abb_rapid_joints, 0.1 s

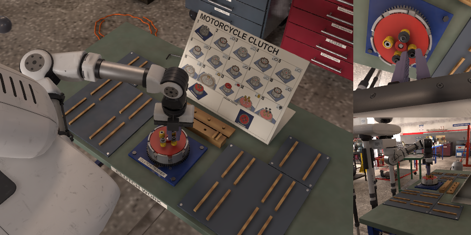R joints -64 109 77 128 67 89 81, 598 -25 103, 0 1 -100, 56 -83 -1, 13. Torso joints 574. Base. Camera 34 -474 1026, 51 40 -76, 62 -79 0
MoveAbsJ [-63.8,108.7,76.8,127.5,67.4,89.1,80.6], vmax, fine, tool0;
g_MoveTo 13.5;
Set_torso [573.8];
Set_base [0.0,0.0,0.0];

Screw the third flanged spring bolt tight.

MoveAbsJ [-64.2,109.3,76.8,127.6,67.0,88.3,52.4], vmax, fine, tool0;
Set_base [0.0,-0.1,0.0];
